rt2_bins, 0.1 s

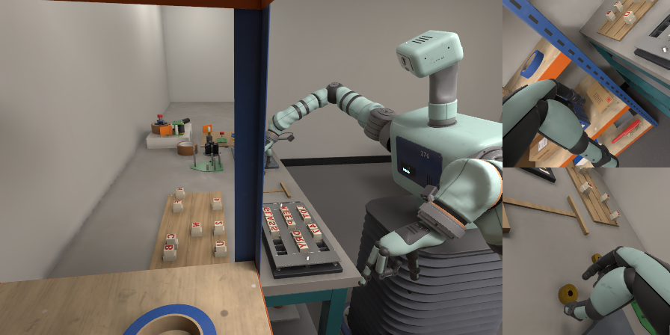R 514 -413 29, 0 0 -100, 87 49 0, 25, tips 13 13 105, 13 66 105, 5 36 62. L 448 348 121, 0 0 -100, -100 0 0, 59, tips 12 10 103, 13 -85 105, 6 -37 62. Base. Camera 744 680 470, -15 -92 -37, -99 16 2

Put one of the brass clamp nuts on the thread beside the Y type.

0 128 129 121 128 128 128 192 128 131 128 128 125 128 128 128 128 128 128 128 128 128 128 69 128 128 128 128 128 128 128 128 128 128 128 128
